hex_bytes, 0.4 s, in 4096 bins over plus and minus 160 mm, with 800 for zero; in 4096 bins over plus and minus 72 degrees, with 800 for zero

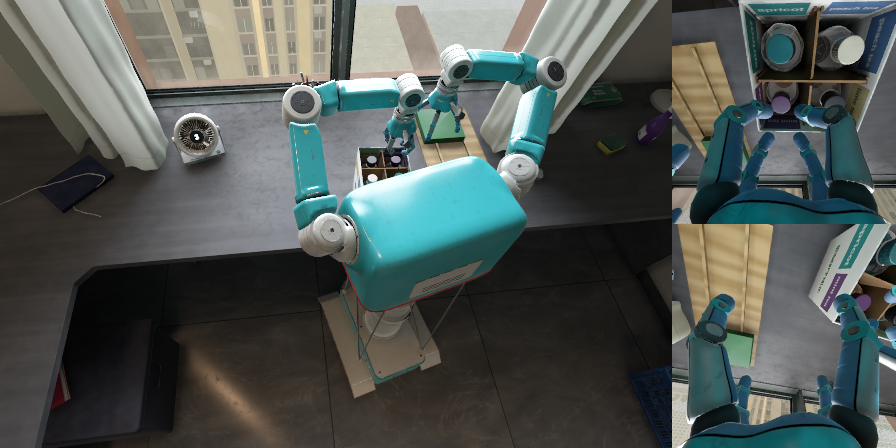R 344 853 866, 1 100 0, -91 1 40, 126, tips 0 -71 123, 71 0 123, 0 71 123, -71 0 123. L 226 889 791, 4 100 -1, -67 2 -74, 36, tips 0 25 123, 25 0 123, 0 -25 123, -25 0 123. Base. Camera 1930, 3 87 50, 100 -4 0

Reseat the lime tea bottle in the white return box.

8008008008008008000008008008008008008008008008008008008007BC84B7F67F97FE800B73800800800800800800800800800800800800800800800
